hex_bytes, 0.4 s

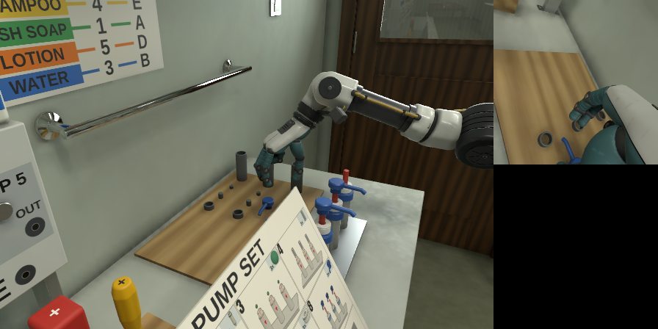R 72 378 716, 0 100 -1, -97 0 -22, 54, tips 15 12 125, 23 81 125, 7 81 125, -10 40 66, -22 39 59. Base. Camera 515, -1 43 90, 100 3 0

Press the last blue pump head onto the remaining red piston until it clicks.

50C86CA9980D7F5AE96FC800800800800800800800800800800800800800800800800800800
